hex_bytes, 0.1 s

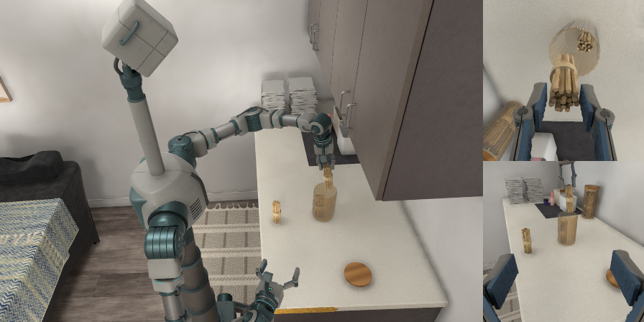R 59 987 664, 40 7 92, 92 -8 -39, 96. L 290 996 1145, 19 98 0, -96 18 20, 36. Base. Camera 1299, -4 64 77, 100 7 0

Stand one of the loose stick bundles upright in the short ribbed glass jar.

8008008008008008000007F380882F7F78097F0BF5800800800
